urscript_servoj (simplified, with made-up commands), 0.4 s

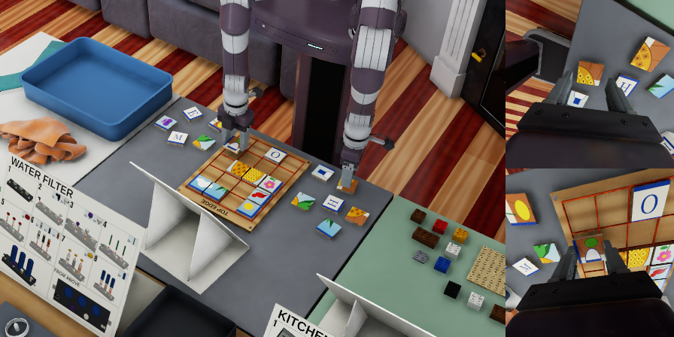R joints -25 46 56 86 -1 -8 25, 296 -80 57, 0 0 -100, 0 100 0, 50. L joints 22 50 57 100 0 -26 -100, 220 254 51, -1 0 -100, 98 21 -1, 62. Torso joints 806. Base. Camera 1512 749 1389, -60 -38 -70, -55 83 3
right: servoj([-0.4310, 0.7944, 0.9849, 1.4978, -0.0098, -0.1354, 0.4431])
right: rq_move(119)
left: servoj([0.3826, 0.8658, 0.9965, 1.7443, 0.0068, -0.4576, -1.7519])
left: rq_move(87)
set_torso([0.806])
set_base([0.000, 0.000, 0.0000])

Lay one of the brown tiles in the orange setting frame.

right: servoj([-0.4272, 0.7959, 0.9865, 1.4975, -0.0093, -0.1382, 0.4386])
right: rq_move(130)
left: servoj([0.3735, 0.8652, 0.9962, 1.7446, 0.0077, -0.4574, -1.7431])
